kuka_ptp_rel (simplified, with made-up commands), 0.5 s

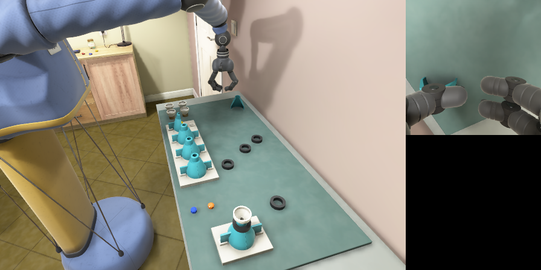R joints 99 -2 -113 75 -70 14 13, 808 181 139, -1 -1 -100, -90 43 0, 13, tips 0 -19 159, 15 17 160, -15 17 160. Torso joints 761. Base. Camera 551 -953 668, 9 81 -58, 99 -16 -6

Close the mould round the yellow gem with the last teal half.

PTP_REL {A1 -5.08, A2 -10.40, A3 -0.62, A4 -27.72, A5 -4.04, A6 5.08, A7 9.52}
GRIP(13.6)
